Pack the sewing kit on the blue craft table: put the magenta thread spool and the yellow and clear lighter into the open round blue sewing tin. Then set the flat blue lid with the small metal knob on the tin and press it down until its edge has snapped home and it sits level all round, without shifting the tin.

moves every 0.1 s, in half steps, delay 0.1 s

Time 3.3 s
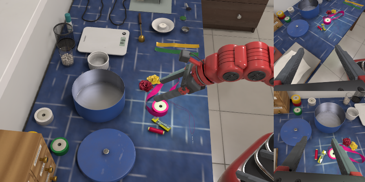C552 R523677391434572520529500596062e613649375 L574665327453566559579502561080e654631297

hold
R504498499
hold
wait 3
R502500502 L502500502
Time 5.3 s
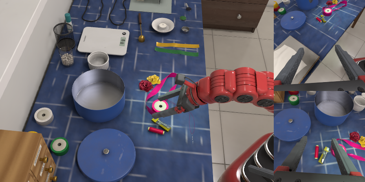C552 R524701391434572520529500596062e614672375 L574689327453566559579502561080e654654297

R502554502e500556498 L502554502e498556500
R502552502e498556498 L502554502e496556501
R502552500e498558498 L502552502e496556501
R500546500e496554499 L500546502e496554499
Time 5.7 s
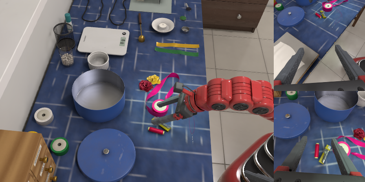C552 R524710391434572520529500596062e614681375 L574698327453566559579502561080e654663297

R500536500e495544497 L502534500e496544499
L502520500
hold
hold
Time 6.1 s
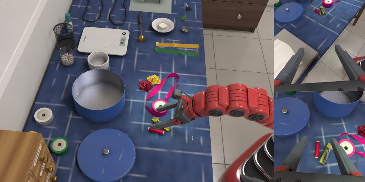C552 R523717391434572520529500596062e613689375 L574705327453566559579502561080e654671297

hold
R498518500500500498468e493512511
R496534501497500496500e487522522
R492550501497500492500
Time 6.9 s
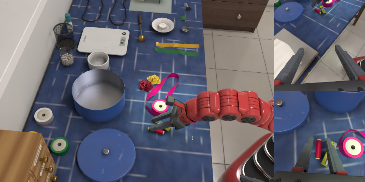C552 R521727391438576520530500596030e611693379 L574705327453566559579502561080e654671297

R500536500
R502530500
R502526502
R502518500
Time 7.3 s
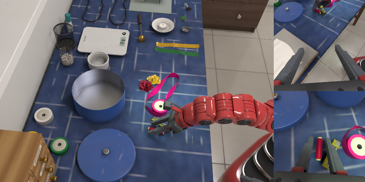C552 R521733391438576519530500595030e611695380 L574705327453566559579502561080e654671297

R502510500
R502502500
R502498500500500500470
hold
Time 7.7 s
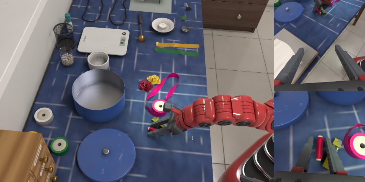C552 R521735391438576519530500596030e611696381 L574705327453566559579502561080e654671297

hold
hold
R502498502
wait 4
R500496502
hold
hold
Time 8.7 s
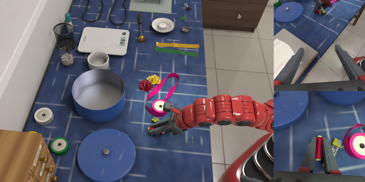C552 R521735391438576519530500596016e611696381 L574705327453566559579502561080e654671297

R498474502
R493450505
R472420518500500498500e453456496
R452404531
R432396546497502496500
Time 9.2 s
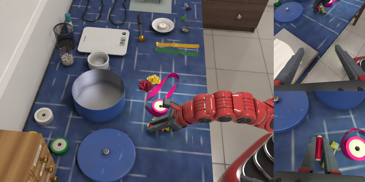C552 R520729391438576519529500596016e609694380 L574705327453566559579502561080e654671297

R419400554497502496500
R408422561497504492500
R398442567497502492500
R391466570495504491500
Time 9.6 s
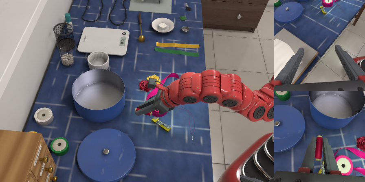C552 R507714399441578520531500595016e592683384 L574705327453566559579502561080e654671297

R387482574495502491500
R389492574495504491500
R397496571495502491500
R417496558493502493500
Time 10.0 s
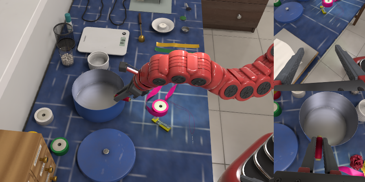C552 R488710411447582520533498594016e571670397 L574705327453566559579502561080e654671297

R442496544
R467494525
R487496510496500501500
R498498500498500500500
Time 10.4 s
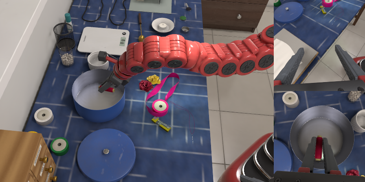C552 R475710419450585519535499594016e559659409 L574705327453566559579502561080e654671297

hold
hold
hold
hold
R504496497 L502498500
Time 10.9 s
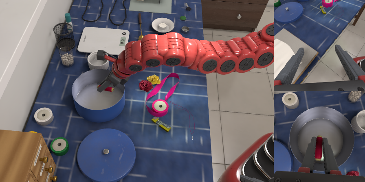C552 R475710419450585518535500594016e559658410 L574705327453566559579502561080e654671297

R503496495
hold
R504496497
hold
hold
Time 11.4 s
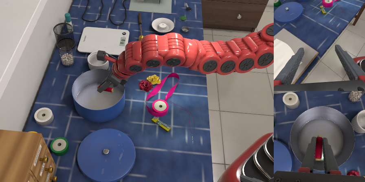C552 R475710419450585518535500594016e559658410 L574705327453566559579502561080e654671297

R506516499500500498500
R510538497
R513562494497500496500
R515574494497500496500
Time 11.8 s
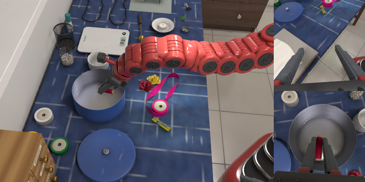C552 R476714418451585518535500594016e559659410 L574705327453566559579502561080e654671297

R516572496
R512562496500500498500
R510550497
R508542499
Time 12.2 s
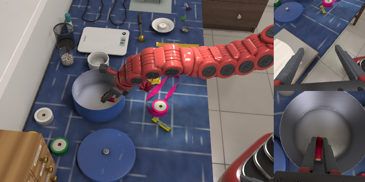C552 R477726418453586518535500594016e560664410 L574705327453566559579502561080e654671297

R508538499
R504532499
R504520497
hold
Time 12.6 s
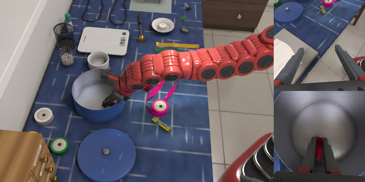C552 R478733418453587518535500594016e560667410 L574705327453566559579502561080e654671297

R504500499
hold
hold
hold
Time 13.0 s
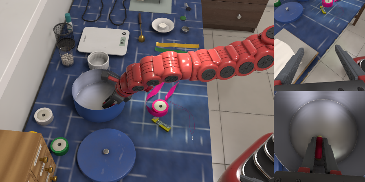C552 R478734418453587518535500594016e560668410 L574705327453566559579502561080e654671297

hold
hold
R500494502
hold
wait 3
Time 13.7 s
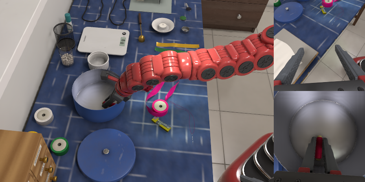C552 R478733418453586518535500594016e560667410 L574705327453566559579502561080e654671297

R504496499500500500510
R504496499500500500508
hold
hold
hold
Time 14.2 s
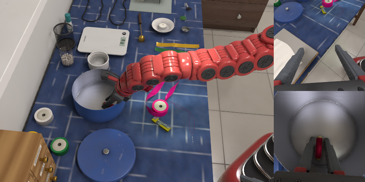C552 R478733418453587518535500594024e560667410 L574705327453566559579502561080e654671297

hold
R500472500
R498446500
R498408500
R506386497
R532386485503506504500e524478466
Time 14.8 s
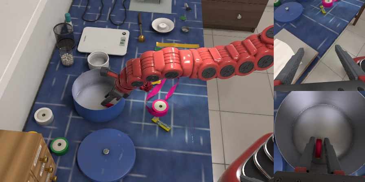C552 R478727418453586517535500594024e560665410 L574705327453566559579502561080e654671297

R561400475505512507500
R594436463508520511500
R617468455508526511500
R631494452510528511500
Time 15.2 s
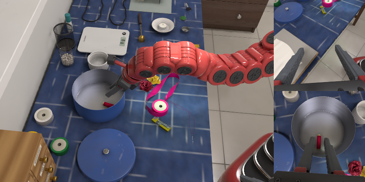C552 R485710415450584521539500592024e567666401 L574705327453566559579502561080e654671297

R635506451510530513500
R635520453512528512500
R631528452512526511517
R625540454509524509500e619560429
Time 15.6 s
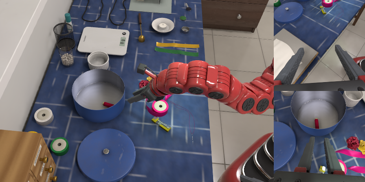C552 R506710407447579531552501585024e587678383 L574705327454566559580502561080e653671297

R613544456509522509500e613552438
R594542465507516507500e593544457
R569532474507512505500
R540516486
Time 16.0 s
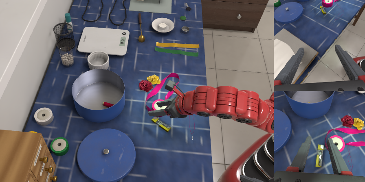C552 R525717400447575540561501579041e606687373 L574705327453566559580502561080e653671297

R521508493
hold
R504500499
hold
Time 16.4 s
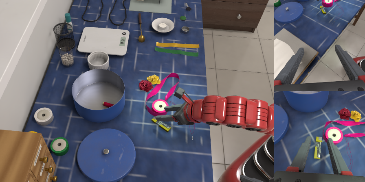C552 R530719398447573543564500577041e611690372 L574705327453566559579502561080e654671297

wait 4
R502500502
hold
hold
hold
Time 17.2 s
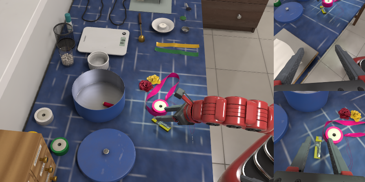C552 R530720398447573543564500577041e611690372 L574705327453566559579502561080e654671297

R502518500498500498495
R504538497495502495500
R504556497495502493500
R505560495495502495500
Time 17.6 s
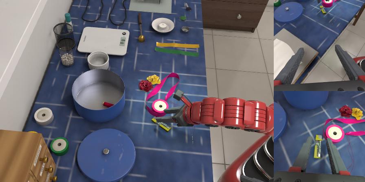C552 R530723398449574543564500577036e611690372 L574705327453566559579502561080e654671297

R506554497495500497500
R506544497
R502534500
R500526500
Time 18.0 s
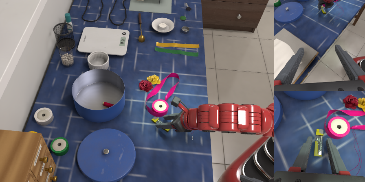C552 R531733397451576542565500576036e612694374 L574705327453566559579502561080e654671297

hold
R502506500
hold
R502498500500500500464
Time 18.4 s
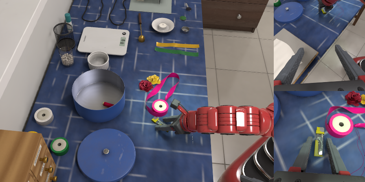C552 R530735397451576541565500576036e612695375 L574705327453566559579502561080e654671297

hold
hold
hold
hold
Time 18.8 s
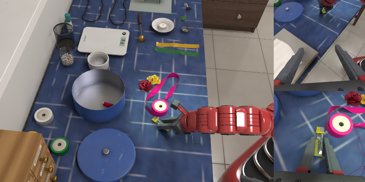C552 R531735397451576542565500576021e612695375 L574705327453566559579502561080e653671297

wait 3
R499476504
R493452507
R474424518500496500500e461460493
R454410531500494498500
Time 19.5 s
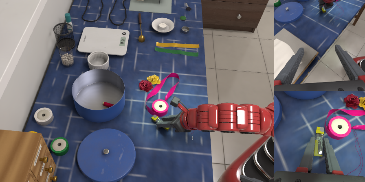C552 R530731398450577541564500577021e611694375 L574705327453566559579502561080e653671297

R437404543499492496500
R426408551497490496500
R413416557497486496500
R406432562497480494500
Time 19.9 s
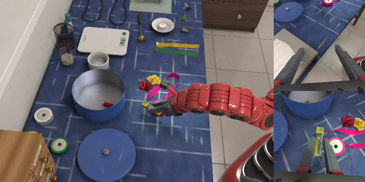C552 R519717404450578538561500579021e600685376 L574705327453566559579502561080e654671297

R398452569495476495500
R395472571495472493500
R391486572493468493500
R391494570493466493500
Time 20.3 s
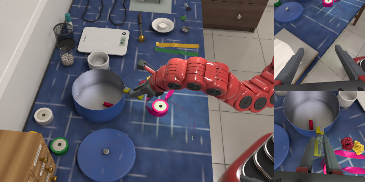C552 R502710414450581531550498587021e583676388 L574705327453566559579502561080e654671297

R392494567493468495500
R402496564493470495500
R423496553494474497500
R443496540494480499500
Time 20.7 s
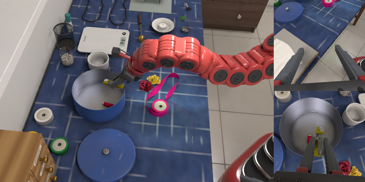C552 R484709425450584521535498594021e568667406 L574705327453566559579502561080e654671297

R471498522
hold
R500500502498498500500
hold
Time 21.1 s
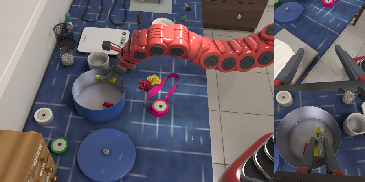C552 R478709429449584515528500596021e562661417 L574705327453566559579502561080e654671297

R502498500
hold
R502508500
R502528500
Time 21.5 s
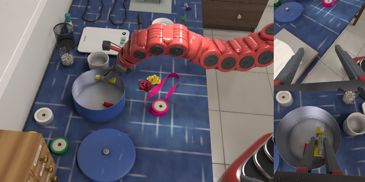C552 R478710429449585515528500596021e562661417 L574705327453566559579502561080e654671297

R502550500
R500564498
R500568498
R504566497
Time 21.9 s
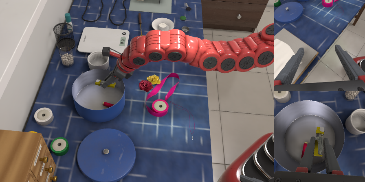C552 R478718429449585515528500596021e562664418 L574705327453566559579502561080e654671297

R504556497
R506546499
R506540499
R506536499
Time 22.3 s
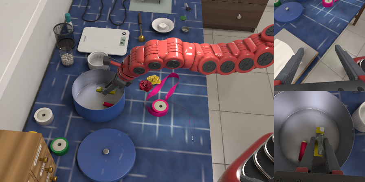C552 R478728429449585515528500596021e563669418 L574705327453566559579502561080e654671297

R504528499
hold
hold
hold
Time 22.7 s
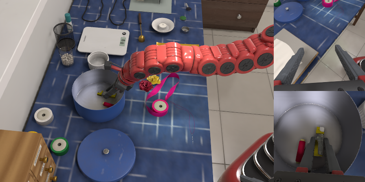C552 R478733429449585515528500596021e563671419 L574705327453566559579502561080e654671297

hold
hold
hold
R502494498
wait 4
R502496500500500500510
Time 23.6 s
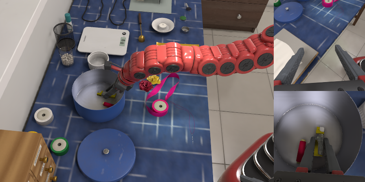C552 R478732429449585515528500596021e563671418 L574705327453566559579502561080e654671297

R502496500500500500507
hold
hold
R502488500
R502470500
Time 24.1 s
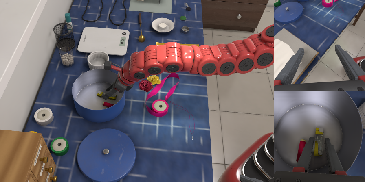C552 R478732429449585515528500596028e563671418 L574705327453566559579502561080e654671297

R500446502
R500424502e494462501
R502412502
R502406502
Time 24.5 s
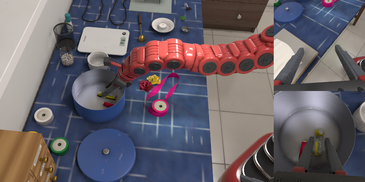C552 R478726429449585515528500596028e563669418 L574705327453566559579502561080e654671297

R506416499
R504432497
R506456499
hold
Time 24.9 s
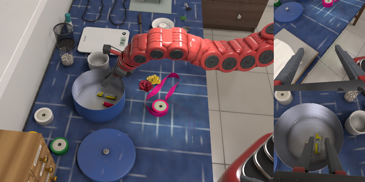C552 R478712429449585515528500596028e563663417 L574705327453566559579502561080e654671297

hold
R504494499
hold
hold
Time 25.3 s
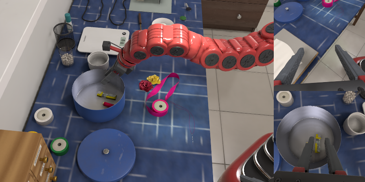C552 R478710429449585515528500596028e562661417 L574705327453566559579502561080e653671297

hold
R502496500
R502496488500500502513
R504496467501498504500
R505496435501496508500
R505496404503492510500
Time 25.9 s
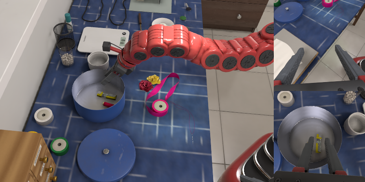C552 R478709427448584515528500596034e563661416 L574705327453566559579502561080e654671297

R506496382504492514500
R506494370504490516500
R508496366504490516500
R508502366504490516500
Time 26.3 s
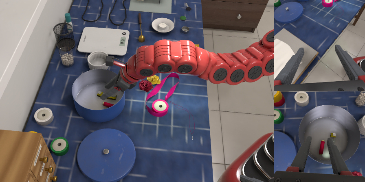C552 R479709410442581513523501597041e567666403 L574705327453566559579502561080e654671297

R508510366504492514500
R508516366504492514500
R508520370502492514500
R507524376502492514500
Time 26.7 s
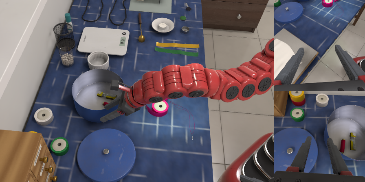C552 R480711388436576512518500598041e572669389 L574705327453566559579502561080e654671297

R507524392501494510500
R507522416501494508500
R504512443
R504506471
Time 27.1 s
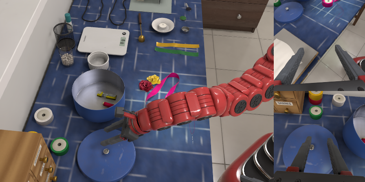C552 R481715369431572511515500599041e575672379 L574705327453566559579502561080e654671297

hold
hold
hold
hold
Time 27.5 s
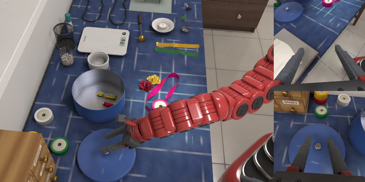C552 R481716366430571510514500599041e576672377 L574705327453566559579502561080e654671297

hold
hold
hold
R504498501
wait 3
R498518500
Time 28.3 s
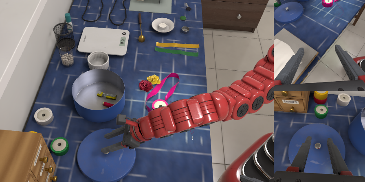C552 R481717366430571510514500599041e576673377 L574705327453566559579502561080e654671297

R496542501
R496558501
R498560500
R502550500
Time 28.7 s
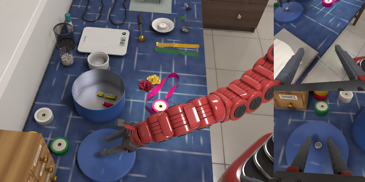C552 R480723366430571510514500599041e575674378 L574705327453566559579502561080e654671297

R504540499
R502522502
hold
hold
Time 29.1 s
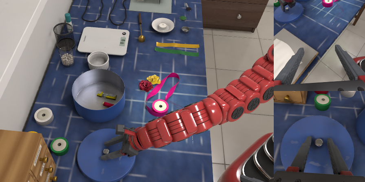C552 R480730366430571510514500599041e575677379 L574705327453566559579502561080e654671297

R504498499500500500460
hold
R502496500
hold
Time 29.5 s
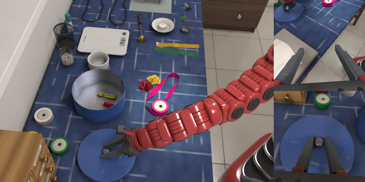C552 R481730366430571510514500599022e575677379 L574705327453566559579502561080e654671297

hold
hold
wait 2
R502472500
R502446500
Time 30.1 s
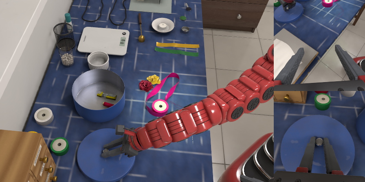C552 R480730366430571510514500599020e574677379 L574705327453566559579502561080e654671297

R502410502
R501386506
R500374518500502502500
R494376541500506502500
